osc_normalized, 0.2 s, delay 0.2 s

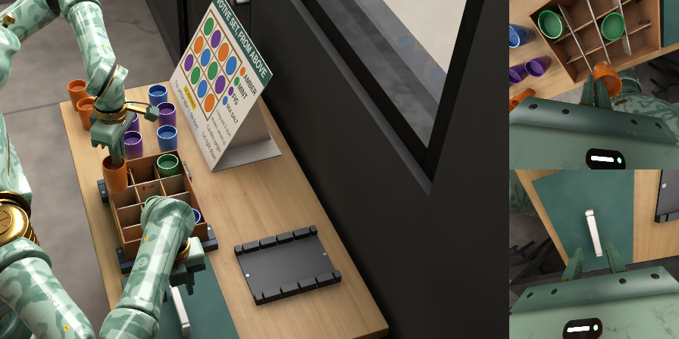R 388 -342 115, 1 -1 -100, 99 -15 1, 40. L 403 -9 177, 0 1 -100, -72 -70 0, 4. Base. Camera 132 -1102 1258, 34 61 -71, 88 -47 2

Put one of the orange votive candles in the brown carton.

[0.000, 0.000, 0.000, 0.000, 0.000, 0.000, 0.27, -0.016, -0.226, -0.019, 0.000, 0.000, 0.000, 1.00, 0.000, 0.000, 0.000]
